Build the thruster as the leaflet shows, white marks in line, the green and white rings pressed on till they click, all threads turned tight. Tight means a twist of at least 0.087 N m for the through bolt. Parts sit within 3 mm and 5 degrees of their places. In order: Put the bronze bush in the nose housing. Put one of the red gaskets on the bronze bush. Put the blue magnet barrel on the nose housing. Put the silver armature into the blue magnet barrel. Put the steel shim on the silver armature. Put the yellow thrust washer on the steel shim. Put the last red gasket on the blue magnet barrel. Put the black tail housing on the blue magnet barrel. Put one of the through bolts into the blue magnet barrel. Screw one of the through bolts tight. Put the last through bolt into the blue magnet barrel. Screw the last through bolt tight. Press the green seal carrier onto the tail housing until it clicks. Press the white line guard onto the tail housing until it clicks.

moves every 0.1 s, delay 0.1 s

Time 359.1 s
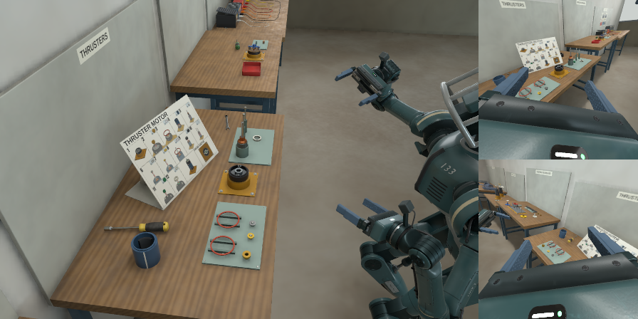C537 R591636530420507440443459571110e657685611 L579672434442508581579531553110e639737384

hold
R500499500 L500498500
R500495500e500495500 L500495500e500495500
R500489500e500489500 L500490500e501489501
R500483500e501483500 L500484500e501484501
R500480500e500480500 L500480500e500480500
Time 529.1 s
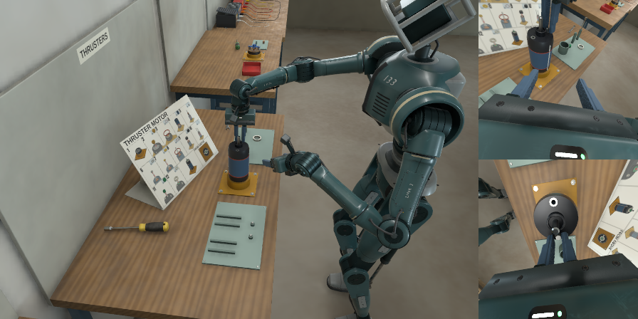C537 R502699548500600501400500493015e563643591 L532692512462549578590500543075e610693428

R498500499500469500500
R499500499500489500500
hold
hold
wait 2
R501500501500513500500
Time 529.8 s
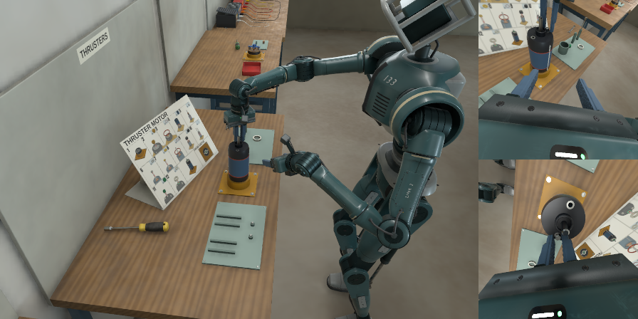C537 R501699547500600501410500457015e563642591 L532692512462549578590500543075e610693428

R501500501500525500500
R501500500500530500500
R501500500500529500500
R501500500500518500500
R501501500500507500500
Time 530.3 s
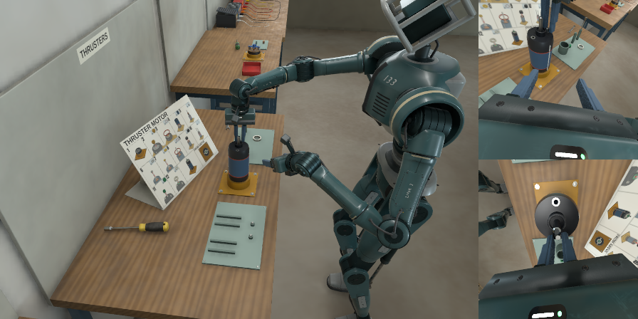C537 R502699548500600501400500499015e563642591 L532692512462549578590500543075e610693428

hold
R500500500500500500492
hold
hold
hold
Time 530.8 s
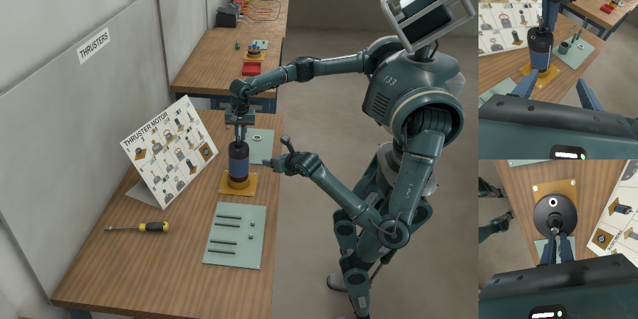C537 R502699548499600501400499502009e563643591 L532692512462549578590500543075e610693428

R501500500500502500500
R501500500500514500497e501505499
R502500500500527500500
R502500500500534500500
R502500500500533500500
R501500500500521500500
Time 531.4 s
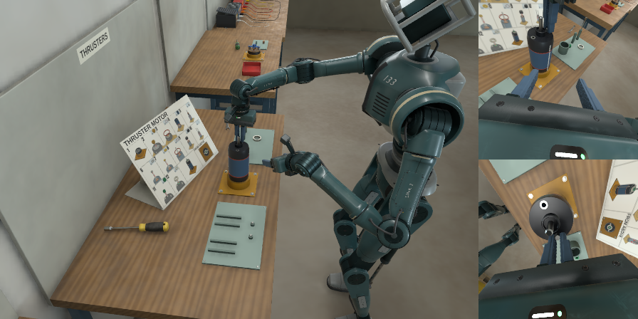C537 R502699548499600501406499534009e563644591 L532692512462549578590500543075e610693428

R501500500
hold
hold
R501500500500500500506
hold
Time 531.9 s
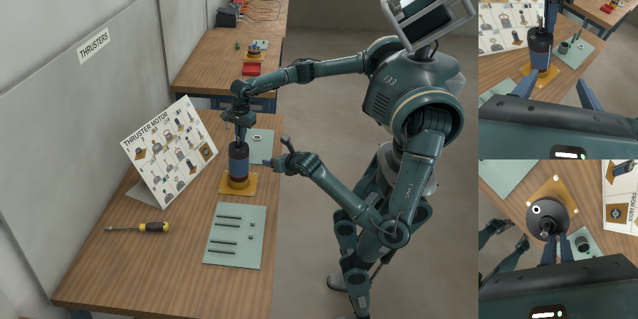C537 R502699548499600501414499551009e563645591 L532692512462549578590500543075e610693428

R500500500
hold
hold
hold
R499499500500482500500
R499499500500464499500
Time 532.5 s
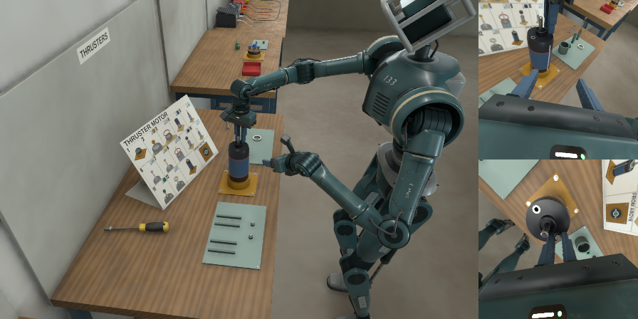C537 R502699548499600501414499551015e563645591 L532692512462549578590500543075e610693428

R499500500500456499500
R498500500500455500500
R498500500500455500500
R498500500500463500493
R500500500500496500500
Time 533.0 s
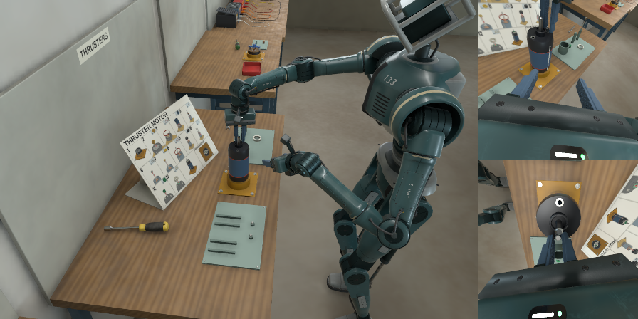C537 R501699548500600501402500478015e563642590 L532692512462549578590500543075e610693428

R502500501500532500500
R503500501500550500497
R503500501500554500496
R503500500500554500500e502509500
R502500499500546500510
